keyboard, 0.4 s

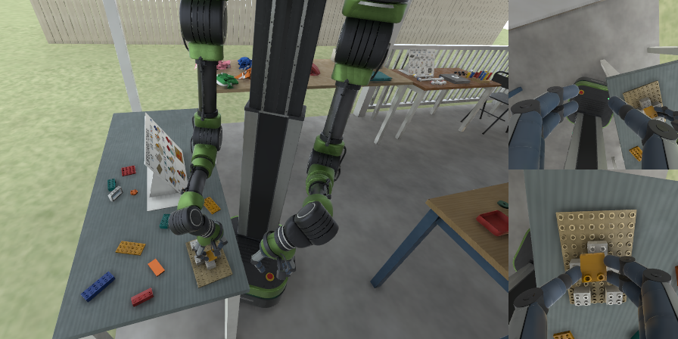R -92 809 475, -1 100 -1, -88 -1 -48, 25, tips 0 -21 144, 12 22 146, -12 21 147. L 103 658 344, 0 100 0, -100 0 6, 37, tips 0 28 145, 12 -27 147, -12 -27 147. Base. Camera 879, 5 65 76, 100 -8 0

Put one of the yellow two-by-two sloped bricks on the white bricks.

R> d3 f9 s18 x15 L> x1
